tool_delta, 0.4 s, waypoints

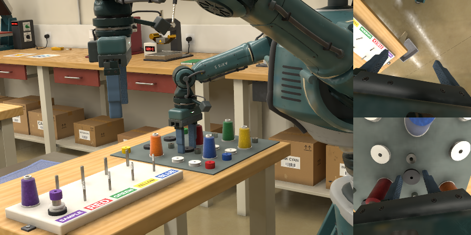R 8 466 1664, 0 100 0, -56 0 -83, 50. L -111 199 1013, 0 100 0, 0 0 -100, 110. Base. Camera 479, -1 22 98, 100 5 0

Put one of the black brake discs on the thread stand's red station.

R500500500500500500460 L500500500
